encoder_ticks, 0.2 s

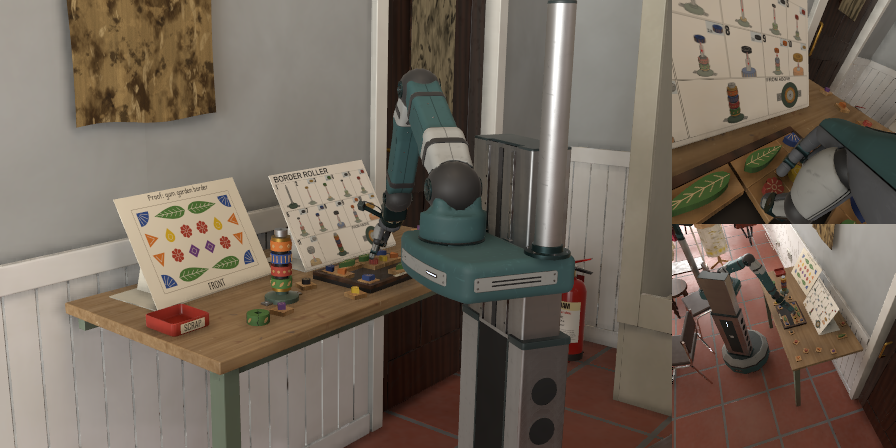R joints 100 51 102 -15 32, -15 -619 57, 29 -21 -93, -58 -82 0, 13, tips 16 27 124, 15 67 125, 7 43 68. Torso joints 736. Base. Camera 845 1518 674, -32 -92 -23, -94 33 0
3183,2627,3208,1879,2417,13,16,27,124,15,67,125,7,43,68,736,0,0,2048

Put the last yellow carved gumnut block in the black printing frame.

3157,2571,3286,1863,2327,15,15,25,124,15,68,125,7,43,71,736,0,0,2048
